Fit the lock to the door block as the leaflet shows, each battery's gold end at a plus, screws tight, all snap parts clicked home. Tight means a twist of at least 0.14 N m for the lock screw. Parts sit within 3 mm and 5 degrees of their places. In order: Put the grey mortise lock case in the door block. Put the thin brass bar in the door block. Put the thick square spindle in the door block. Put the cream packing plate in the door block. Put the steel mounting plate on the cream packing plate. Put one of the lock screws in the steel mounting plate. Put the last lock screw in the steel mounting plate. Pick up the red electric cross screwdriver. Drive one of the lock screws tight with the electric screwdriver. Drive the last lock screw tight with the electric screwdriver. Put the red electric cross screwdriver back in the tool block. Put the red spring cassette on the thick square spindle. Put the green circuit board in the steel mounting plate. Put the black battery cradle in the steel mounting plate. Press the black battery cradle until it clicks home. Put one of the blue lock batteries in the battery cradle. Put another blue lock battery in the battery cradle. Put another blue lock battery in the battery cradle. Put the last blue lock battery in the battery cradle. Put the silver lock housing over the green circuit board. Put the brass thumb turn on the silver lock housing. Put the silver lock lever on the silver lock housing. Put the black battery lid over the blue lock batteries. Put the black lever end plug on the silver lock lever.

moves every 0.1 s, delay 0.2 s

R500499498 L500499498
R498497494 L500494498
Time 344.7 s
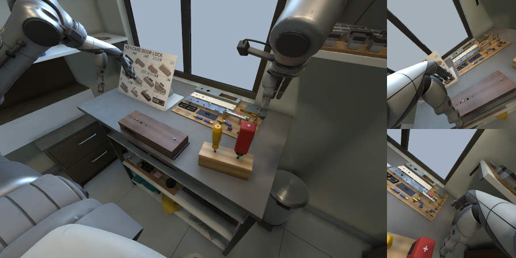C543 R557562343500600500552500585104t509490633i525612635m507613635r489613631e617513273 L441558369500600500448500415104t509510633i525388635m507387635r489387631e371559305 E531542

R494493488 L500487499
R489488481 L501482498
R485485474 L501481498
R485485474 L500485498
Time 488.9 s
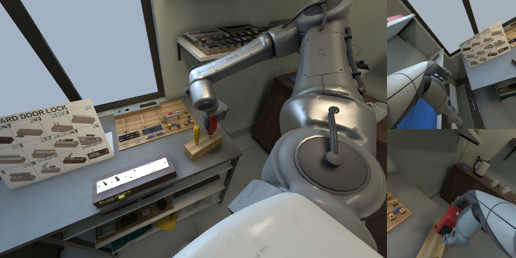C546 R526620377489598513580501560062t512512634i525589636m507590635r489544572e582524357 L350549216500600500563500422104t509510633i525388635m507387635r489387631e384553129 E461546

hold
R501499500
hold
Rt500502500i500499500m500498500
Rt501505500i500495500m500495500
Rt501505500m500495500
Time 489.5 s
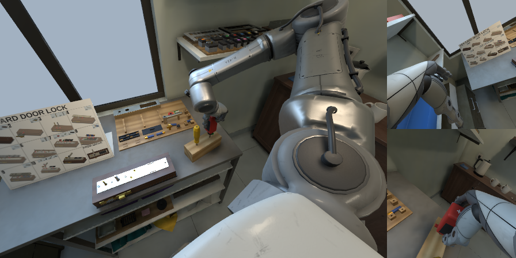C546 R526621377488598513580501560062t512512634i525589636m507590635r489544572e582525357 L350549216500600500563500422104t509510633i525388635m507387635r489387631e384553129 E461546

Rt501505500i500495500m500495500
Rt501504500i500495500m500495500
Rt501504500i500495500m500495500
Rt501504500i500494500m500495500
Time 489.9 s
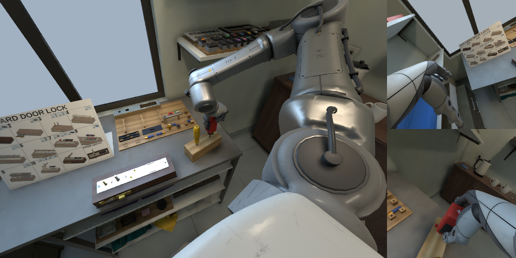C546 R526621377488598513580501560050t513517634i525584636m507584635r489544572e582525357 L350549216500600500563500422104t509510633i525388635m507387635r489387631e384553129 E461546

Ri500494500m500495500
Rt501503500i500494500m500495500
Rt500499500i500499500m500495500
Rt500507499i500495499m500496499r500500499
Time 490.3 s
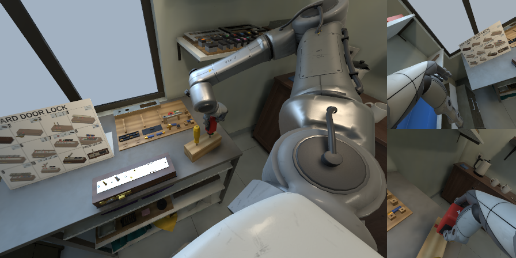C546 R526621377488598513580501560040t514521634i525577636m507577635r489544572e582525357 L350549216500600500563500422104t509510633i525388635m507387635r489387631e384553129 E461546

Rt502527493i499486496m499489495r500500497
Rt505543485i498478493m499481492
Rt506548481i497476492m499478491r500500497
Rt506548480i496475491m499477490r500500497
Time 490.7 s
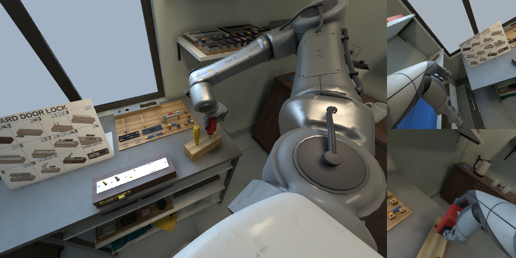C546 R526621377488598513580501560036t514522634i526575635m507575635r489544569e582525357 L350549216500600500563500422104t509510633i525388635m507387635r489387631e384553129 E461546

Rt506547480r500500497
Rt506547480r500500497
Rt506547480i498474491r500500497
Rt505547480r500501497
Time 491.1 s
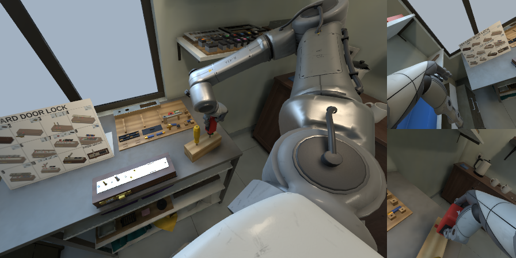C546 R526621377488598513580501560035t514523634i525575635m507575635r489544566e582525357 L350549216500600500563500422104t509510633i525388635m507387635r489387631e384553129 E461546

R501498499t505547480r500501497
R501492499t505547480
R501485500t505547480r500501498
R501475499t506547480
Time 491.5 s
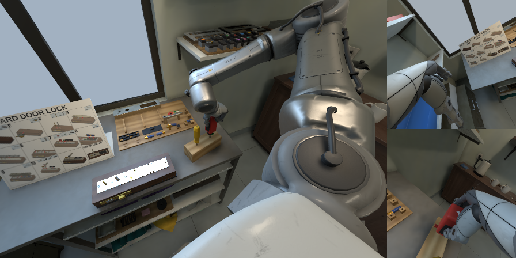C546 R526620377488598513580501560035t514523634i527574635m507575635r489545562e582524356 L350549215500600500563500422104t509510633i525388635m507387635r489387631e384553129 E461546

R501466499t506547480r499501499
R501461499t506547480r499501499
R501461498t506547479
R505464492t506547479
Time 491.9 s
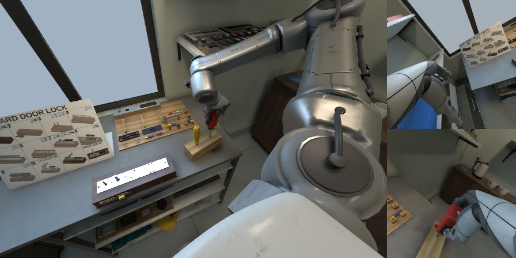C546 R526608377488598513580502560035t514523634i527574635m507575635r489546560e587520353 L350549215500600500563500422104t509510633i525388635m507387635r489387631e384553129 E461546

R508466484t506547480
R507465473500498500500t506547480e514488487
R503463464500496500500t506547480
R493466458500494499500t506547479
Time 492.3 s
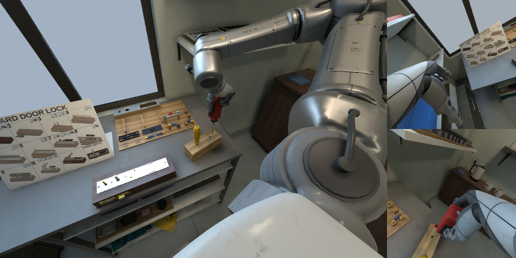C546 R528593370488598513579501561035t514523634i527574635m507575635r488546560e594516347 L350549215500600500563500422104t509510633i525388635m507387635r489387631e384553129 E461546

R483471456500493499500t506547479
R474477457499491500500t506547479
R468483458499491500500t506547480e457480514
R464488460499490500500t506547480e444479515
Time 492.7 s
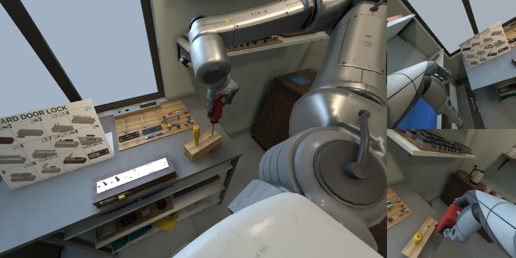C546 R522581353487598512572501569035t514523634i527575635m507575635r488546560e589510348 L350549216500600500563500422104t509510633i525388635m507387635r489387631e384553129 E461546

R461491461500490499500t506547480e435479516
R458494463499490500500t506547479e430476509
R456496465499490500500t506547479e429473501
R455499467499490500500t506547479e430479497
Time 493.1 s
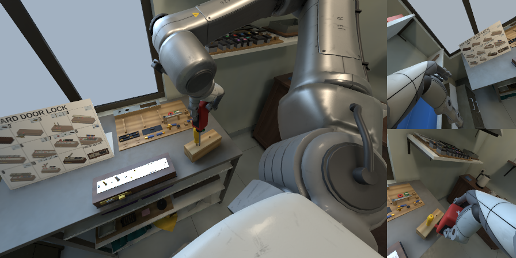C546 R506577337486598511562500578035t514523634i527574635m507575635r488546560e563501353 L350549216500600500563500422104t509510633i525388635m507387635r489387631e384553129 E461546

R454501469499489501500t506547479e432487494
R453503471499489501500t506547479e434494492
R453504472500490501500t506547480e437498490
R452506474500490501500t506547480i495474491e441501487
